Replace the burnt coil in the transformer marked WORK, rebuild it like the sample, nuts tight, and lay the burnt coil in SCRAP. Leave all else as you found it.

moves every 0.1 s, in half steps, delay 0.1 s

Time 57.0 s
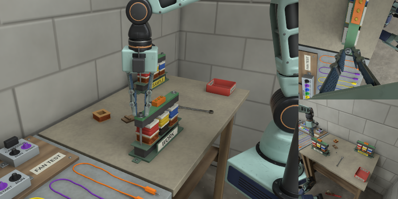C524 R493589436500600500599500489022e578496427

R500500500500500500478
hold
hold
hold
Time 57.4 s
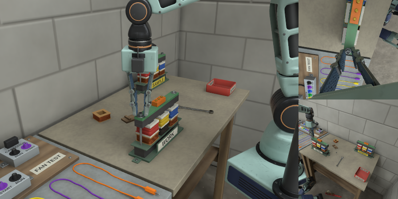C524 R493590436500600500599500488016e578496427

hold
hold
R500500500500492500500
R500500500500454500500
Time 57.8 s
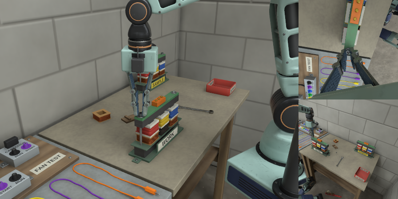C524 R493590436500600500599500488012e578496427

R500500500500414500500
R502500499500396500500
R502500499500390500500e502500495
R502500499502390499500
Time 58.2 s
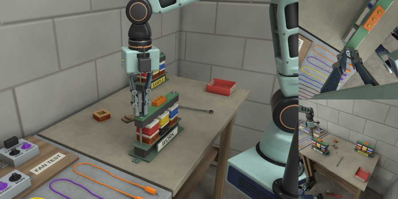C524 R493590436500600500587500549012e578496427

R502500499502390499500
R502500499500392500500
R502500499502390499500
R502500499502390499500
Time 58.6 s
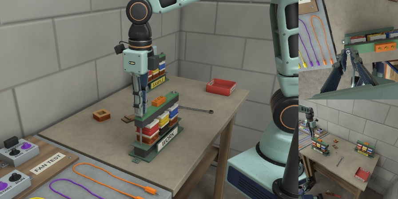C524 R493589436500600500524500597012e578496428

R502500499502392499500
R500500500502388499500
R500500500502392499500
R500500500502392499500
